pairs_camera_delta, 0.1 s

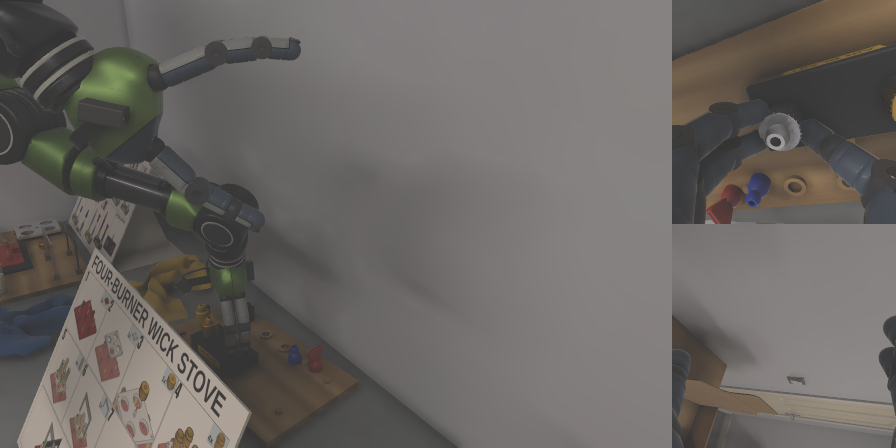R -61 -73 426, 97 18 18, 24 -91 -34, 126, tips 0 -75 146, 12 74 147, -12 74 147. L -170 196 855, 6 98 20, -35 -17 92, 19, tips 0 18 145, 12 -19 146, -12 -17 146. Base. Camera 562, 0 -93 -37

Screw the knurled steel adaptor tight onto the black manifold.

R: position x=+0 y=+0 z=+0 thumb thumb_x=+0 thumb_y=+0 thumb_z=+0 index index_x=+0 index_y=+0 index_z=+0 middle middle_x=+0 middle_y=+0 middle_z=+0 | L: position x=+1 y=+0 z=+1 rotation rx=+0.8 ry=+36.8 rz=+14.4 grip=-15 thumb thumb_x=+0 thumb_y=-10 thumb_z=-4 index index_x=+0 index_y=+8 index_z=-2 middle middle_x=+0 middle_y=+7 middle_z=-3 | base forward=+0 left=+0 turn_left=+0.0
